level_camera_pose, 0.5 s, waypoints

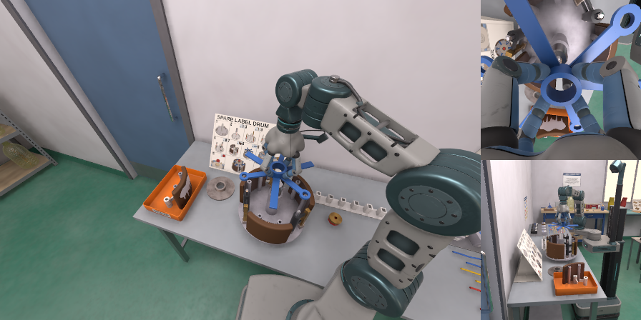R 123 423 382, 0 100 0, -81 0 -59, 48, tips 0 -33 156, 34 0 157, 0 34 157, -33 0 156. Base. Camera 740, 0 71 70, 100 0 0
R531606346500600500419500441048t500500500i500500500m500500500r500500500 B500500500

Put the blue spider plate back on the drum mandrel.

R534617347500600500415500448033t500520492i469500485m500469485r530500486
